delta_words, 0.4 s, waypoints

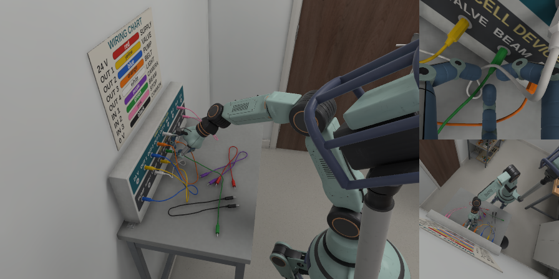R -152 754 825, -72 69 -1, 4 5 100, 20, tips 0 -19 133, 16 9 132, -15 9 132. Base. Camera 829, -1 64 77, 100 2 0

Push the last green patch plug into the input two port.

R right 2 up 1 near 1 open 2t500500500i501501500m498501500
